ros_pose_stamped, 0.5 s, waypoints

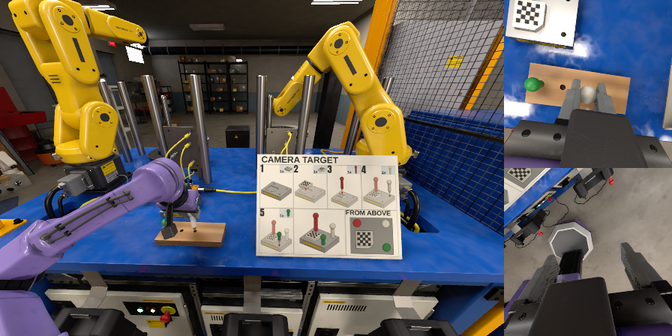R 430 -271 1196, 0 0 -100, 1 -100 0, 94. L 425 380 997, 46 18 -87, 36 -93 0, 23. Base. Camera 133 38 1353, 82 38 -44, 42 -91 0
right_pose: {position: {x: 0.4295, y: -0.2708, z: 1.1963}, orientation: {x: -1.000, y: -0.004, z: -0.001, w: 0.000}}
right_gripper: {position: 0.0940}
left_pose: {position: {x: 0.4254, y: 0.3800, z: 0.9967}, orientation: {x: -0.950, y: -0.177, z: -0.253, w: 0.049}}
left_gripper: {position: 0.0234}
base: {forward: 0.0000, left: 0.0000, turn_left: 0.000}

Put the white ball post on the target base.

right_pose: {position: {x: 0.4296, y: -0.2706, z: 1.1963}, orientation: {x: -1.000, y: -0.004, z: -0.001, w: 0.000}}
left_pose: {position: {x: 0.5362, y: 0.4758, z: 1.0120}, orientation: {x: -0.943, y: -0.217, z: -0.247, w: 0.053}}
left_gripper: {position: 0.0004}
